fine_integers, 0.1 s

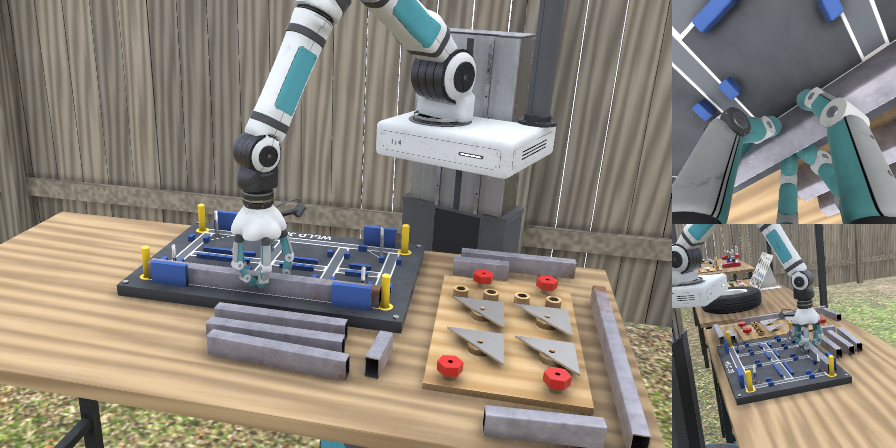R 549 -121 33, 0 0 -100, 93 38 0, 25, tips 0 -18 146, 38 -19 154, 9 20 146, -8 20 146, -37 -18 153. Base. Camera 1429 698 597, -76 -55 -35, -59 81 2
54867,-12059,3310,-17545,-26051,-43,2540,0,-1814,14560,3832,-1884,15356,877,2021,14638,-798,2041,14592,-3739,-1783,15296,0,0,0

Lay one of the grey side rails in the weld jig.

54842,-12028,3083,-17535,-26039,-26,2533,0,-1859,14509,3830,-1679,15353,977,1969,14630,-905,2027,14590,-3711,-1621,15286,2,-1,1
